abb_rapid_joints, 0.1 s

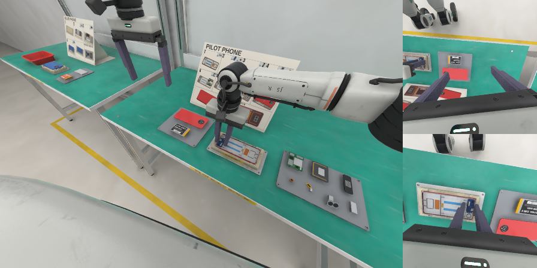R joints 96 -1 -103 69 -80 80 -99, 484 51 42, 0 0 -100, 22 98 0, 28. L joints -48 138 52 75 121 -92 23, 519 335 235, 0 0 -100, 0 100 0, 128. Torso joints 298. Base. Camera 144 24 464, 62 20 -76, 31 -95 0
T_ROB_R: MoveAbsJ [95.6,-0.9,-102.8,69.3,-80.1,80.3,-98.7], vmax, fine, tool0;
T_ROB_R: g_MoveTo 27.7;
T_ROB_L: MoveAbsJ [-47.7,138.1,51.7,75.0,120.7,-91.5,23.2], vmax, fine, tool0;
T_ROB_L: g_MoveTo 128.0;
Set_torso [297.9];
Set_base [0.0,0.0,0.0];

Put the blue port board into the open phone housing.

T_ROB_R: MoveAbsJ [95.6,-0.9,-102.8,69.2,-80.1,80.3,-98.7], vmax, fine, tool0;
T_ROB_R: g_MoveTo 27.6;
T_ROB_L: MoveAbsJ [-47.7,138.1,51.7,75.0,120.8,-91.5,23.1], vmax, fine, tool0;
Set_base [0.0,0.1,0.0];
